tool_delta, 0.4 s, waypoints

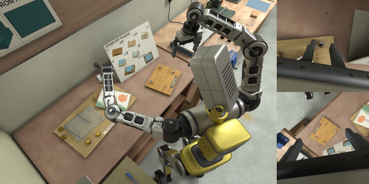R 228 595 676, 0 100 0, -93 0 -37, 110. L -245 961 793, -25 91 33, 79 0 61, 36. Base. Camera 1030, 0 81 58, 100 0 0

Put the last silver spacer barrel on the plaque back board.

R500500500 L497499510500500499500 B500500500
